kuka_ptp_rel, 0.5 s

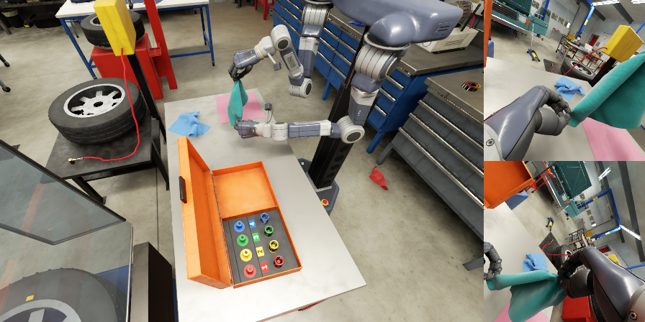R joints -56 31 24 119 -49 -95 -9, 466 -103 307, 25 -37 -90, 97 10 23, 0, tips 16 44 122, 23 57 125, 6 55 124, -10 43 56, -22 41 51. L joints 23 -1 -34 90 59 -43 5, 467 -32 113, 0 -89 -46, -100 0 0, 0, tips 17 -47 121, 24 -59 125, 5 -53 123, -11 -43 56, -22 -42 51. Torso joints 681. Base. Camera 670 765 817, -16 -62 -77, -97 26 -1

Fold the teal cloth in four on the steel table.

; hold
